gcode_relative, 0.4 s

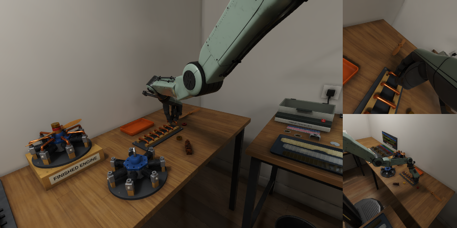R 679 -311 58, 0 0 -100, 1 -100 0, 3, tips 19 44 148, 31 66 150, 8 66 149, -13 49 72. Base. Camera 51 380 475, 62 -68 -38, -75 -66 -5

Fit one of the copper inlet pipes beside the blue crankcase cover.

G91 G1 X-7.1 Y27.2 Z42.1 A0.0 B-0.2 C11.6 S0.0
M100 (ring) 0.0 0.8 -2.9
